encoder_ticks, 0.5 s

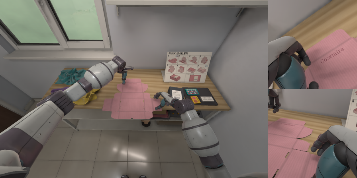R joints 9 24 -8 113 35 -56 25, 590 -178 812, 9 46 -88, 100 -3 8, 80, tips 22 8 153, 30 108 155, 6 108 155. L joints 65 25 -59 75 40 -75 41, 800 101 836, -27 0 -96, -96 0 27, 29, tips 24 -24 133, 24 -92 135, 8 -54 93. Torso joints 540. Base. Head 1 50. Camera 142 2 1514, 64 1 -77, 2 -100 0
2154,2326,1960,3334,2441,1414,2331,80,22,8,153,30,108,155,6,108,155,2785,2329,1382,2899,2500,1192,2518,29,24,-24,133,24,-92,135,8,-54,93,540,0,0,2048,2060,2616

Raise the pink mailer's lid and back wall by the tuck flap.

2153,2325,1959,3330,2441,1419,2329,80,22,7,153,30,109,155,6,108,154,2867,2140,1384,2550,2503,1289,2410,29,24,-23,134,24,-92,135,8,-54,93,540,0,0,2048,2060,2616
